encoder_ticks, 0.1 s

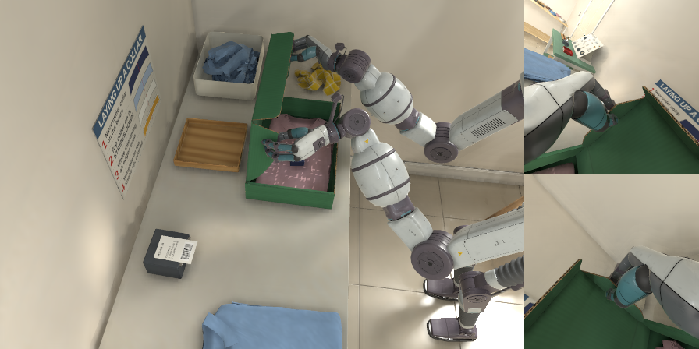R joints 46 5 9 106 -19 -54 94, 877 -390 296, 94 20 -27, 22 -98 4, 0, tips 22 50 152, 29 70 154, 5 68 154. L joints 60 4 -40 98 -42 -85 135, 877 12 297, 94 -19 -28, -20 -98 -3, 0, tips 22 -48 153, 31 -67 155, 6 -66 154. Torso joints 486. Base. Camera 787 871 1290, 8 -60 -80, -99 -13 0
2573,2110,2151,3253,1837,1438,3121,0,22,50,152,29,70,154,5,68,154,2725,2098,1596,3159,1574,1084,3580,0,22,-48,153,31,-67,155,6,-66,154,486,0,0,2048

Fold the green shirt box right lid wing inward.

2539,2144,2122,3280,1832,1434,3177,0,23,62,148,29,61,151,6,63,152,2704,2103,1580,3181,1554,1075,3595,0,21,-63,148,29,-55,151,6,-62,152,485,0,0,2048
